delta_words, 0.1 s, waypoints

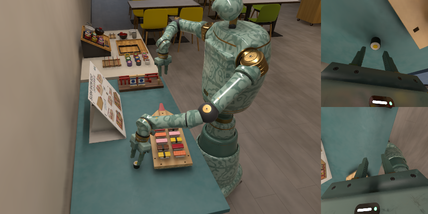R 27 738 1465, 1 100 1, 80 -2 60, 39. L -112 898 831, -25 95 -19, 60 0 -80, 50. Base. Camera 1713, 1 57 82, 100 -1 0

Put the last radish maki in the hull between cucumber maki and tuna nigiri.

R down 1 tipaway 0 L up 1 near 1 tipaway 0 B500500500
